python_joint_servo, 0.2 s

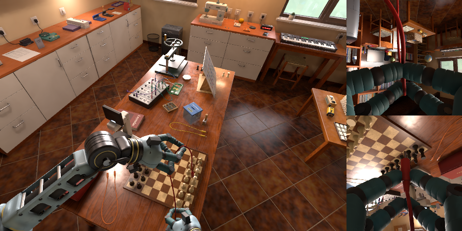R joints 92 44 -102 133 44 -65 -6, 452 -44 1051, 58 30 -76, -32 94 13, 5, tips 19 -8 131, 19 12 131, -19 5 130, -19 -5 130. L joints 93 31 -71 86 -72 53 72, 567 -47 1287, 28 -82 -50, 95 33 0, 0, tips 19 4 110, 19 -7 110, -19 -6 129, -19 7 129. Torso joints 779. Base. Camera 288 6 1734, 69 -7 -72, -5 -100 5
right.servo_j([1.598, 0.776, -1.779, 2.317, 0.766, -1.133, -0.099])
right.gripper.move(0.005)
right.move_thumb(0.019, -0.008, 0.131)
right.move_index(0.019, 0.012, 0.131)
right.move_middle(-0.019, 0.005, 0.130)
right.move_ring(-0.019, -0.005, 0.130)
left.servo_j([1.622, 0.541, -1.235, 1.503, -1.263, 0.919, 1.257])
left.gripper.move(0.000)
left.move_thumb(0.019, 0.004, 0.110)
left.move_index(0.019, -0.007, 0.110)
left.move_middle(-0.019, -0.006, 0.129)
left.move_ring(-0.019, 0.007, 0.129)
torso.move(0.779)
base.move(0.000, 0.000, 0.000)

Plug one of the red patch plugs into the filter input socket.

right.servo_j([1.598, 0.774, -1.779, 2.315, 0.767, -1.134, -0.099])
right.gripper.move(0.000)
right.move_thumb(0.019, 0.007, 0.123)
right.move_index(0.019, -0.014, 0.116)
right.move_middle(-0.019, -0.015, 0.118)
right.move_ring(-0.019, 0.015, 0.118)
left.servo_j([1.621, 0.542, -1.234, 1.503, -1.262, 0.919, 1.256])
left.move_thumb(0.019, -0.004, 0.104)
left.move_index(0.019, 0.005, 0.101)
left.move_middle(-0.019, -0.003, 0.128)
left.move_ring(-0.019, 0.003, 0.128)
base.move(0.000, 0.034, -0.032)
